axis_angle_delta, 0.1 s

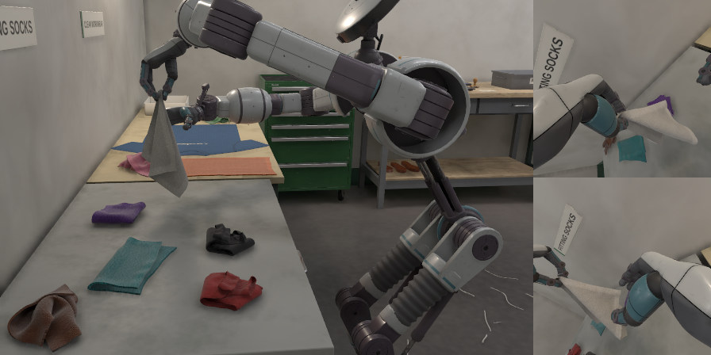R 691 -381 1042, -1 98 -21, 100 1 0, 59, tips 21 18 153, 30 97 155, 6 99 155. L 715 -197 1177, 0 38 -93, -100 0 0, 0, tips 22 -50 152, 29 -69 154, 6 -68 153. Base. Camera 586 1332 1394, -12 -95 -30, -99 12 1

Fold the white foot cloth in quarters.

right position: 0.0 0.0 0.0; thumb: 0.0 0.0 0.0; index: 0.0 0.0 0.0; middle: 0.0 0.0 0.0
left position: 0.0 0.0 0.0; thumb: 0.1 -0.9 -0.3; index: 0.0 0.6 -0.2; middle: 0.0 0.0 0.0
